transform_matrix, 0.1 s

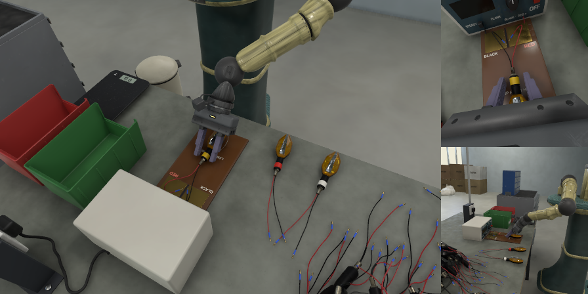R 478 209 26, 67 1 -74, 1 -100 -1, 38. Camera 855 501 663, -52 -33 -79, -49 87 -5
matrix: 0.739 0.006 0.674 0.478 -0.001 -1.000 0.010 0.209 0.674 -0.008 -0.739 0.026; gripper: 0.038

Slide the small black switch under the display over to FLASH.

matrix: 0.739 0.006 0.674 0.478 -0.001 -1.000 0.010 0.209 0.674 -0.008 -0.739 0.031
